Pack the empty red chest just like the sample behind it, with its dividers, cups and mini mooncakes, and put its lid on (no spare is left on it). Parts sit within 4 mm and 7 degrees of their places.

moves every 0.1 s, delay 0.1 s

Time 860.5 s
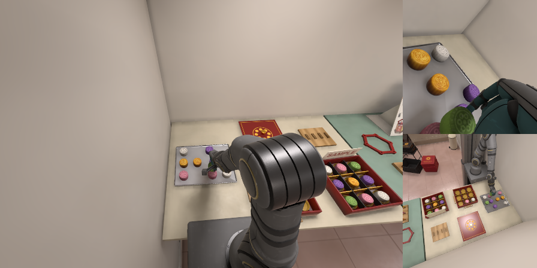C547 R515656350499600500483500599023t513514604i513563606m505537555e526546279 E495548

R569490508499517499500t500503500m500500502
R570492507500518499500t501506499i501495499
R570493506500518499500t501509499i501492499
R570494505500518500500t500511499i501490499m500500499
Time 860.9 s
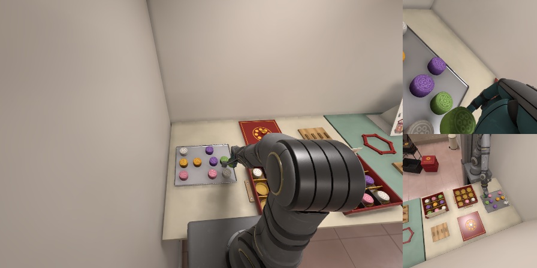C547 R538652353500600500503500600025t513513605i512563605m505537556e534545277 E495548

R570496504500518500500t500512498i501489498m500500498
R570497502500517500500t500511498
R569499500500517499500t501509499i501491499m500500498e506505518
R570501499500518499500t501507499i501493499m500501498
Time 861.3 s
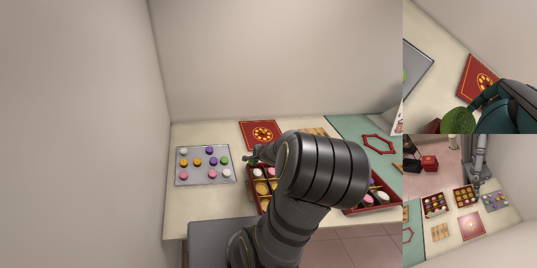C547 R562651354499600500524500597023t513514604i512563605m505537555e538545280 E495548

R569503498500518499500t501506499m500501499
R569505496500518499500i501494499
R568508494500518499500t500505499m500500502
R560512494500516500500t500506499
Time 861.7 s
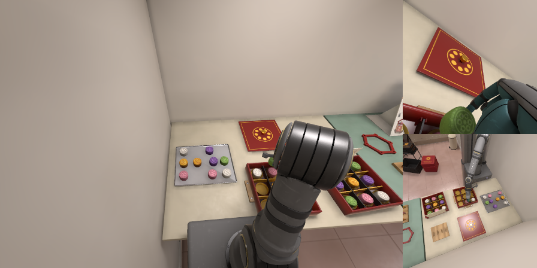C547 R585652353500600500544500590024t513514604i513563605m505538553e541548289 E495548

R549516495500513500500t500508499i500492499
R532515497500509500500t501510499i501491499m500500499
R517510499t501511499i501490499
R507504500500502499500t501510499m500500498
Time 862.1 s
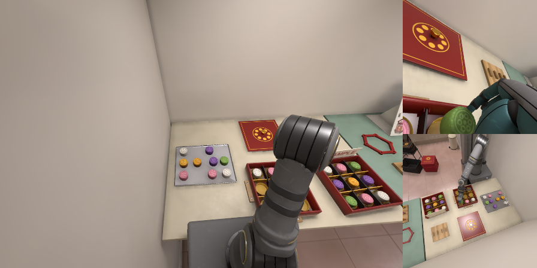C547 R603657351499600500558500582024t513514604i513563605m505538555e545554298 E495548

Rt501508499i501492498
Rt500506499i500494499
Rt500504499i500495499m500500501
Rm500500502
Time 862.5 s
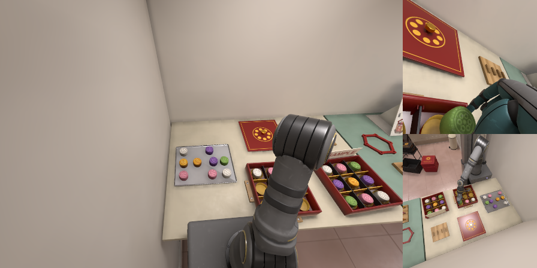C547 R605658351500600500559500581024t513514604i513563605m505538553e546555300 E495548

Rt500507499
R499499500t501509499i501492499
Rt501510499i501491499m500500499
hold
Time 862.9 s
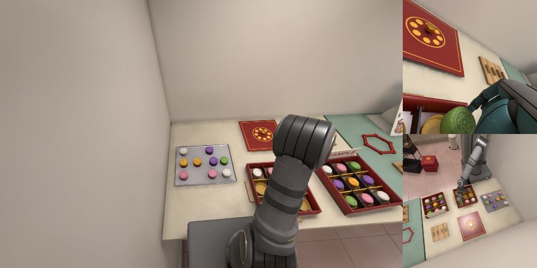C547 R605658351500600500559500581024t513514604i513563605m505538555e546555299 E495548

Rt500509499m500500498
Rt500508499i501492498
Rt500506500i501493499
Rt500505500i501494499m500500501
R500501500t500507499m500500502
